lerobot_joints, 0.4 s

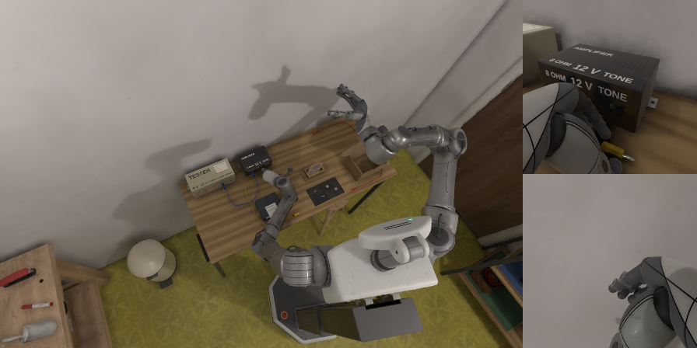R joints 86 48 -38 127 -154 83 -17, 594 20 735, 55 83 12, 83 -55 -5, 104, tips 9 -10 133, 25 112 135, 7 113 135, -11 113 131. L joints 20 15 -40 75 -24 -62 128, 694 184 4, 50 -28 -82, -49 -87 0, 14, tips 16 -29 122, 18 -73 123, 7 -46 80, -10 -43 71. Torso joints 895. Base. Camera -22 416 1521, 42 -10 -90, -16 -99 4
{"right_j1.pos": 85.6, "right_j2.pos": 48.5, "right_j3.pos": -38.1, "right_j4.pos": 126.7, "right_j5.pos": -154.2, "right_j6.pos": 82.6, "right_j7.pos": -17.0, "right_grip.pos": 100, "right_thumb_x.pos": 8.8, "right_thumb_y.pos": -10.0, "right_thumb_z.pos": 133.1, "right_index_x.pos": 24.9, "right_index_y.pos": 112.2, "right_index_z.pos": 134.9, "right_middle_x.pos": 6.5, "right_middle_y.pos": 112.7, "right_middle_z.pos": 135.3, "right_ring_x.pos": -11.4, "right_ring_y.pos": 113.1, "right_ring_z.pos": 131.3, "left_j1.pos": 19.9, "left_j2.pos": 15.4, "left_j3.pos": -40.2, "left_j4.pos": 74.5, "left_j5.pos": -24.1, "left_j6.pos": -62.1, "left_j7.pos": 127.9, "left_grip.pos": 14, "left_thumb_x.pos": 16.2, "left_thumb_y.pos": -28.9, "left_thumb_z.pos": 121.6, "left_index_x.pos": 17.6, "left_index_y.pos": -72.7, "left_index_z.pos": 123.1, "left_middle_x.pos": 7.1, "left_middle_y.pos": -46.5, "left_middle_z.pos": 79.6, "left_ring_x.pos": -10.4, "left_ring_y.pos": -43.1, "left_ring_z.pos": 71.3, "t1.pos": 895.1, "forward.pos": 0.0, "left.pos": 0.0, "turn_left.pos": 0.0}

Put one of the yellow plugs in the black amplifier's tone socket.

{"right_j1.pos": 85.6, "right_j2.pos": 48.5, "right_j3.pos": -38.2, "right_j4.pos": 126.6, "right_j5.pos": -154.3, "right_j6.pos": 82.5, "right_j7.pos": -17.1, "right_grip.pos": 100, "right_thumb_x.pos": 8.8, "right_thumb_y.pos": -9.9, "right_thumb_z.pos": 133.1, "right_index_x.pos": 24.9, "right_index_y.pos": 112.2, "right_index_z.pos": 134.9, "right_middle_x.pos": 6.5, "right_middle_y.pos": 112.7, "right_middle_z.pos": 135.4, "right_ring_x.pos": -11.4, "right_ring_y.pos": 113.0, "right_ring_z.pos": 131.4, "left_j1.pos": 19.9, "left_j2.pos": 15.3, "left_j3.pos": -40.2, "left_j4.pos": 74.1, "left_j5.pos": -24.1, "left_j6.pos": -61.9, "left_j7.pos": 128.1, "left_grip.pos": 4, "left_thumb_x.pos": 17.5, "left_thumb_y.pos": -36.4, "left_thumb_z.pos": 122.1, "left_index_x.pos": 18.6, "left_index_y.pos": -65.0, "left_index_z.pos": 123.8, "left_middle_x.pos": 7.1, "left_middle_y.pos": -47.0, "left_middle_z.pos": 78.9, "left_ring_x.pos": -10.3, "left_ring_y.pos": -43.1, "left_ring_z.pos": 71.4, "t1.pos": 894.9, "forward.pos": 0.2, "left.pos": 0.1, "turn_left.pos": 0.0}
